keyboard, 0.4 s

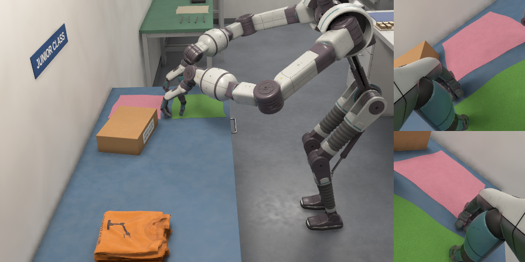R -163 1065 2240, 2 100 0, -100 2 -3, 40, tips 21 28 153, 30 88 155, 6 88 155. L -156 1066 2004, 2 100 0, 100 -2 -4, 40, tips 21 -28 153, 30 -88 154, 6 -88 155. Base. Camera 1892, -2 51 86, 100 4 0

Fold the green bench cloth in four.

R> f9 L> f8
